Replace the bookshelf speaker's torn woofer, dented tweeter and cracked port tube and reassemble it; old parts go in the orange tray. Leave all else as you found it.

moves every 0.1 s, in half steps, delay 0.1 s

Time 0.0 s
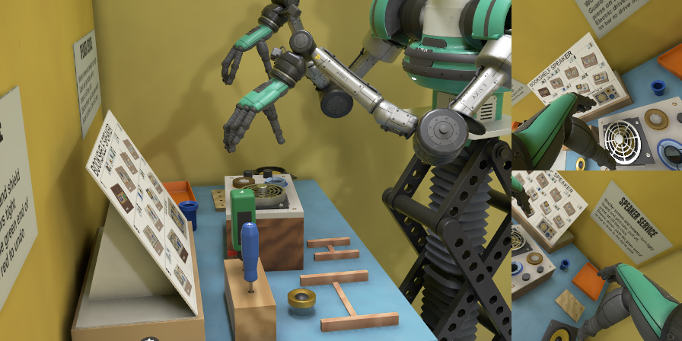C518 R495564648500600499407499464096t515488623i521606624m504606625r487607622l472604602e553584686 L497585565501600499593500536096t515512623i521394624m504394625r487393622l472396602e586577538

hold
B502504504
B506515512
B512531524
B517544535
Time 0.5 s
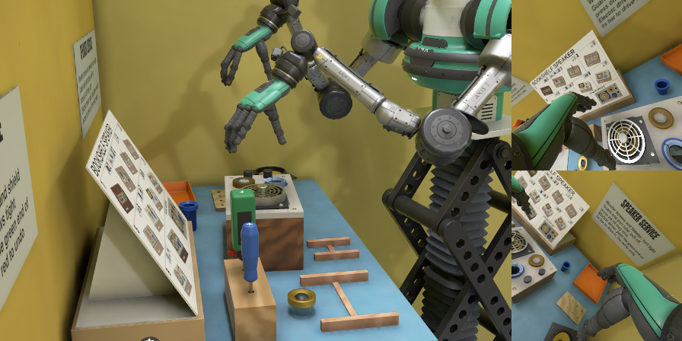C518 R494564643500600498408499462096t515488623i521606624m504606625r487607622l472604602e552584683 L498585561501600498592500538096t515512623i521394624m504394625r487393622l472396602e587577535

B520553542
B521555544
B520552541
B517542534
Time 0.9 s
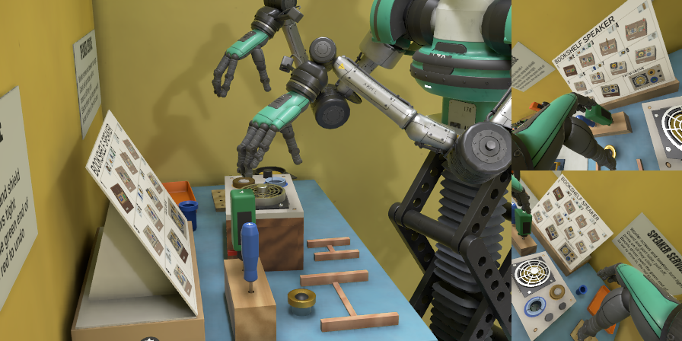C518 R492564598500600500413500450096t515488623i521606624m504606625r487607622l472604602e545584646 L507586517501600500587499550096t515512623i521394624m504394625r487393622l472396602e600577505

B511529523
B505513511
hold
hold
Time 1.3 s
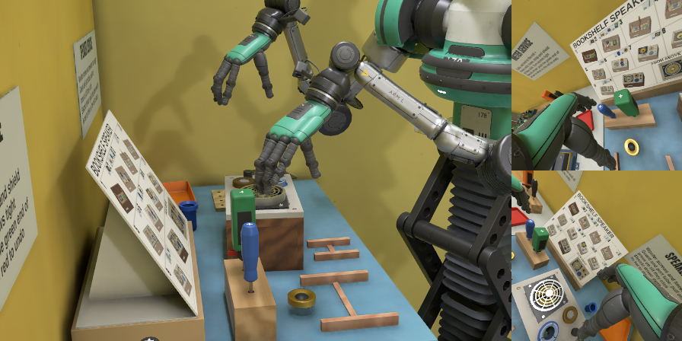C518 R494563585500600500416500446096t515488623i521606624m504606625r487607622l472604602e543584635 L512585504501600500584499554096t515512623i521394624m504394625r487393622l472396602e604577496

L497498508
hold
hold
hold
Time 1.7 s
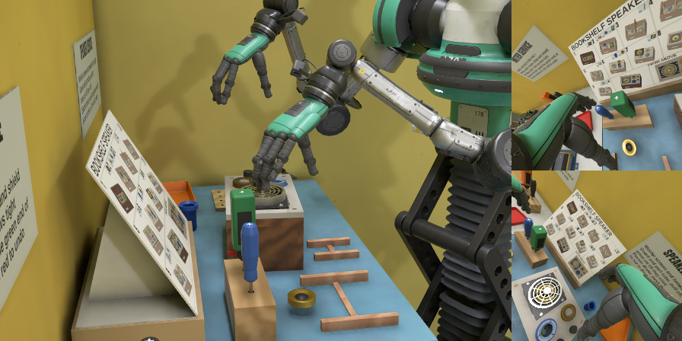C518 R493564586500600499416499446096t515488623i521606624m504606625r487607622l472604602e543584635 L512585506501600499584500553096t515512623i521394624m504394625r487393622l472396602e604577496

hold
hold
hold
hold
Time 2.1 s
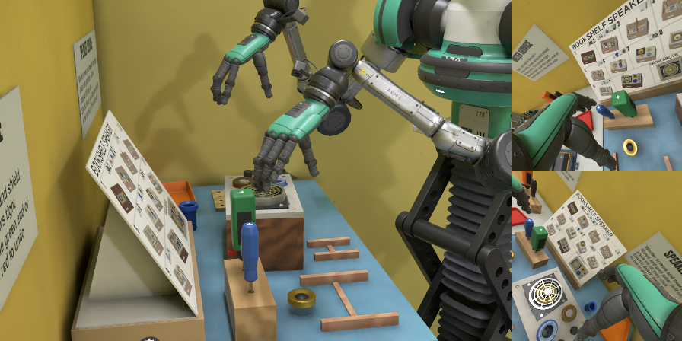C518 R493564586500600499416499446096t515488623i521606624m504606625r487607622l472604602e543584635 L512585506501600499584500553096t515512623i521394624m504394625r487393622l472396602e604577496

Rm500499500
Ri498500500m500488501r500494501l500499500
Ri496500500m500457488r500467498l502482507
Ri495500500m501442464r502439474l505451500
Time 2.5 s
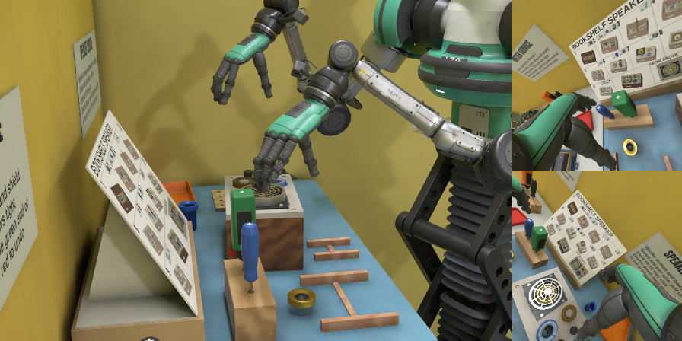C518 R493564586500600499416499446094t515488623i519606624m504588625r487595623l472599605e543584635 L512585506501600500584500553096t515512623i521394624m504394625r487393622l472396602e604577496

Rm502457455r502445453l507438474
Ri498500500m502481466r504470452l505457454
Rr502495472l503486462
Rm501498493r500500489l501500481
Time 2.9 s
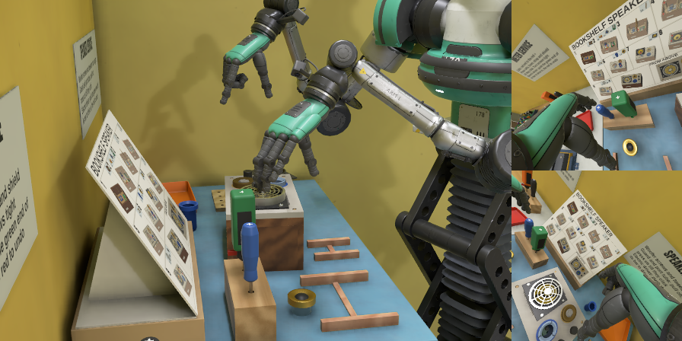C518 R493564586500600499416499446071t515488623i516605624m506544580r490540574l478538571e543584635 L512585506501600499584500553096t515512623i521394624m504394625r487393622l472396602e604577496

Rm500500495r500500495l501501493
hold
Li501500500r500507501l500501501
Li502500500m501500500r500533498l502518507
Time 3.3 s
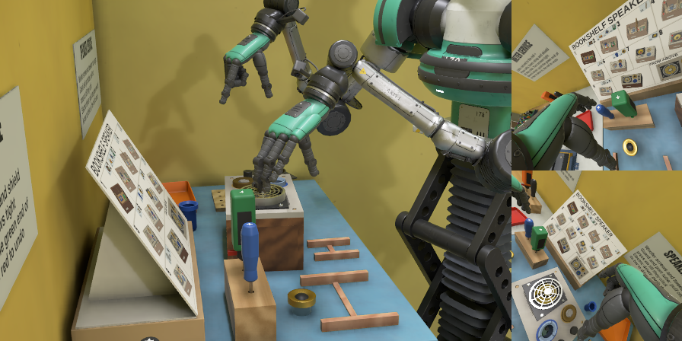C518 R493564586500600499416499446072t515488623i515606624m506544574r490540566l479539560e543584635 L512585506501600499584500553096t515512623i521394624m504394625r487395622l472396602e604577496

Lm502500500r502561474l505549500
Li502500500r502554453l507562474
Lr504530452l505542454
Lr502507473l503514461
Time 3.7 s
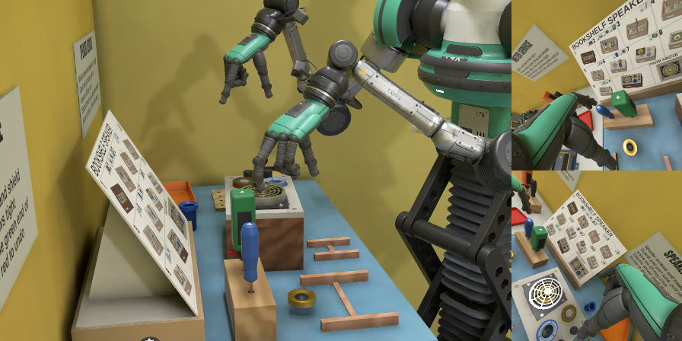C518 R493564586500600499416499446072t515488623i515606624m506544574r490540566l479539560e543584635 L512585506501600499584500554096t515512623i524395624m506394625r490458586l477456591e604577496

Lr500501492l501501482
Lr500500495l501500493
Rt500505501i500496501 L501502504499502501500t500495501i500508501m500505500r500499496
Rt500510502i500490502 L503506514496504507500t500490501i500514501m500511500e510504493
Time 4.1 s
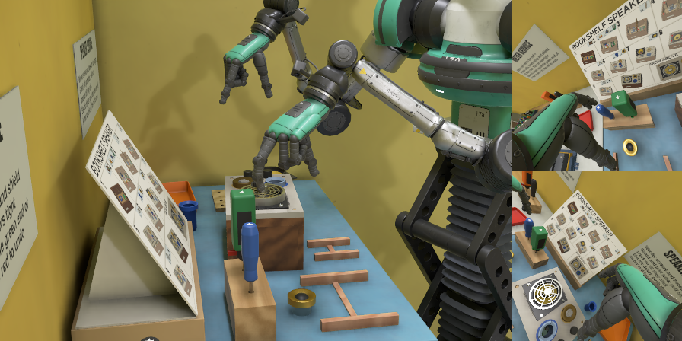C518 R493564586500600499416499446070t515489623i515604624m506544574r490540566l479539560e543584635 L512585506500600499585500553096t515511623i524397625m506395625r490460567l479461560e604577496

Rt500511501i500488501 L505512531493508513500t500489501i500514500m500512500e521506485
Rt500511500i500487496 L508518548489512520500t500487500i500511500m500512500e531514486
R503506497t500510494i500489491 L511522562486516525500t500488500i500512500m500512500e538524496
R504520490500502500500t500511488i500488484e508502523 L512528572486516528500t500488500i500513500m500512500e544538513
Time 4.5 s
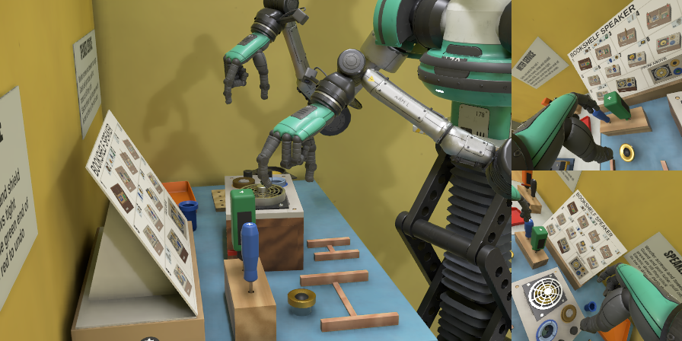C518 R493564586500600499416499446049t515502624i516588623m506544574r490540566l479539560e543584635 L512588513490599493587512547072t515497624i524412625m506409625r490460566l479461560e608578494

R509540480500506500500t501512483i501489486e515500547 L514530574486518531500t500487500i500512500m500512500e548538517
R512564472500508500500t501510487i501491492e525502554 L514530574486518531500t500488500i500512500m500512500
R517582463500508500500i500497498e539514534 L512530572487518532500t500490500i500512500m500512500
R519590456500510500500i500497500 L511532571488518531500t500491500i500512500m500512500
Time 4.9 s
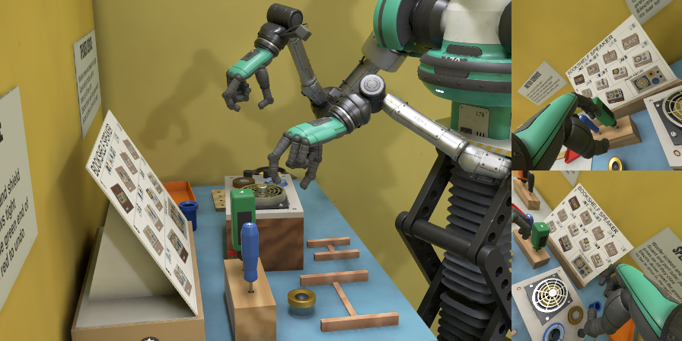C518 R495576580500600499413500450027t517517607i516574608m506544574r490540566l479539560e549585644 L514595529465592486587538532037t515481624i524431626m506426625r490460566l479461560e620587497

R519594453501510501500t500502499i500499499 L512534569490520532500t500491500i500506500m501512500
R517598455501510501500t500506499i501493498m500500499r500501498l500500498 L512536569490518532500t500490500i500506500m501511500
R519594459501510501500t500502500i500499500m500499500r500501500l500499500 L512538569493518532500t500490500m500506500
R517590463499508501500t500505499i501495499m500500499r500500499l500500499 L511538565494518531500t500496499i499504499m500503499
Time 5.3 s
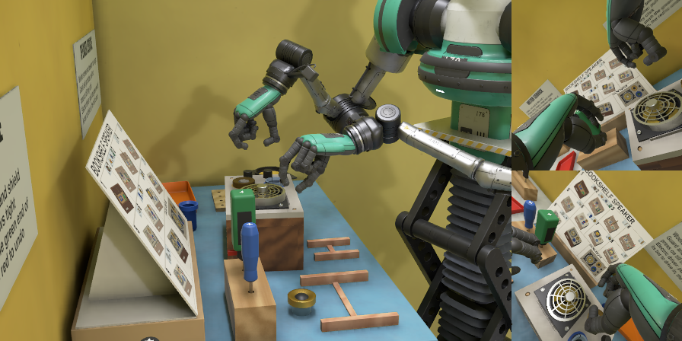C518 R498593572500600500410500456021t516521606i517570607m506544574r490540565l479539559e556589644 L516600542445582485580557520017t515471625i524439626m507439626r490460566l479461560e626590499

R513576470499506501500t500499501i499503501m500500501r500500501l500500501 L510536552494514525500t502481493i498511496m499511495r500500497l500499498
R509556483500504500500t500499500 L507530535497510517500t500498500i500501500m500501500r500500499l500499500
R503532492 L503520520499506510500t501490497i499504499m500504498r500500499l500500499
R500516497t500499500i500501500 L500512508t502482492i499508496m499507496r500500497l500500498
